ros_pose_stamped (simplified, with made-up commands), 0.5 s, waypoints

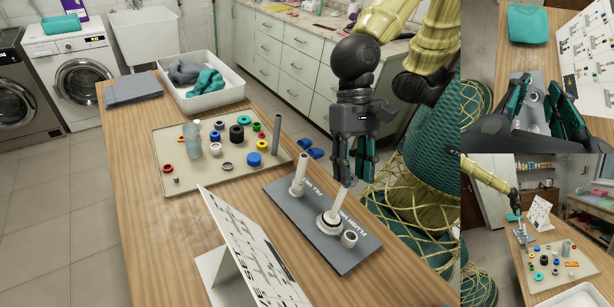R 686 -97 220, 27 44 -86, 87 -50 1, 37. Camera 1102 39 612, -43 -60 -67, -79 61 -3
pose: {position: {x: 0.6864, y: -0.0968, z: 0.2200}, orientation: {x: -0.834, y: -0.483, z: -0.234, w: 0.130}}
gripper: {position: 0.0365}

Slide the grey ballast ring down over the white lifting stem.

pose: {position: {x: 0.6874, y: -0.0970, z: 0.1373}, orientation: {x: -0.834, y: -0.483, z: -0.235, w: 0.129}}
gripper: {position: 0.0267}
